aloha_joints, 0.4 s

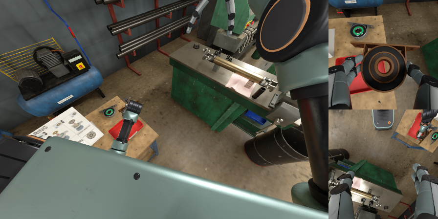R joints 112 -19 5 8 -116 -69, 623 -28 674, 0 0 -100, 0 100 0, 126, tips 0 -75 146, 12 74 147, -12 74 147. L joints -4 3 106 -25 -79 141, 483 357 183, 37 45 -81, 77 -63 0, 92, tips 0 57 146, 12 -52 147, -12 -52 147. Torso joints 929. Base. Camera 124 19 856, 52 13 -84, 24 -97 0
[-0.070, 0.048, 1.858, -0.437, -1.387, 2.462, 0.73, 0.000, 0.057, 0.146, 0.012, -0.052, 0.147, -0.012, -0.052, 0.147, 1.962, -0.333, 0.079, 0.138, -2.018, -1.202, 1.00, 0.000, -0.075, 0.146, 0.012, 0.074, 0.147, -0.012, 0.074, 0.147, 0.929, 0.000, 0.000, 0.000]

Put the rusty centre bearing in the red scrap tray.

[-0.306, 0.158, 1.861, -0.381, -1.199, 2.618, 0.61, 0.000, 0.021, 0.143, 0.012, -0.021, 0.144, -0.012, -0.022, 0.144, 1.973, -0.332, 0.056, 0.140, -2.006, -1.205, 1.00, 0.000, -0.075, 0.146, 0.012, 0.074, 0.147, -0.012, 0.074, 0.147, 0.929, 0.000, 0.000, 0.000]
